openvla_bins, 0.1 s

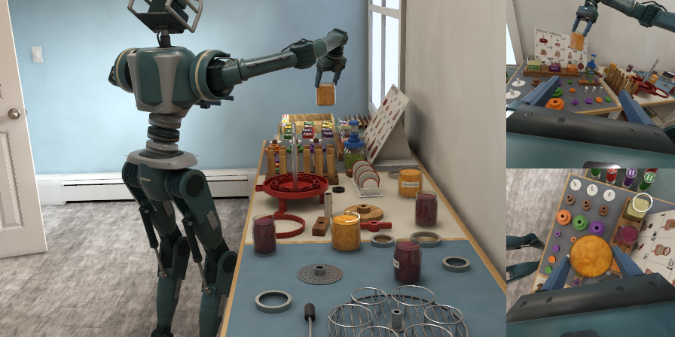R 300 -351 2498, -16 77 62, 88 -17 44, 78. L -123 -293 2620, 91 16 -39, -42 27 -86, 110. Base. Camera 699, -5 -96 -28

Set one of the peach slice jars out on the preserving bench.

128 128 128 128 128 128 157 131 129 128 128 128 128 255 128 128 128
